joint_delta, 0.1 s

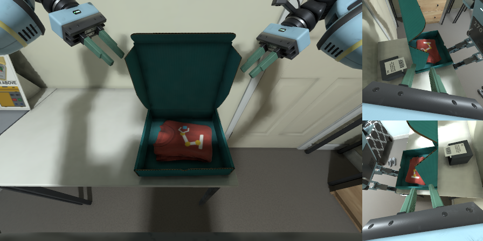R joints 129 38 -69 65 126 -102 -64, 587 -207 250, -22 64 -74, 97 25 -7, 32. L joints 133 34 -70 59 127 -104 -77, 597 191 285, -21 -65 -73, -91 41 -10, 35. Torso joints 276. Base. Head 0 49. Camera 231 0 424, 66 0 -75, 0 -100 0

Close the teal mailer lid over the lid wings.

R507464507439500465443500 L498475495461499479489500 B500500500
